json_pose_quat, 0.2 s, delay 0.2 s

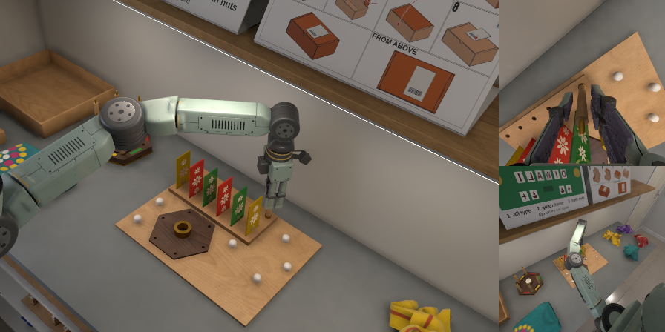R 812 -310 95, 0 0 -100, -60 -80 0, 29. Base. Camera -28 -775 1025, 63 41 -66, 61 -79 9
{"arm": {"position": [0.812, -0.310, 0.095], "rotation": [0.002, -0.949, 0.315, 0.001], "gripper": 0.029}, "base": [0.000, 0.000, 0.000]}

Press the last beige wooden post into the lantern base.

{"arm": {"position": [0.811, -0.310, 0.096], "rotation": [0.000, -0.949, 0.316, 0.000], "gripper": 0.000}}
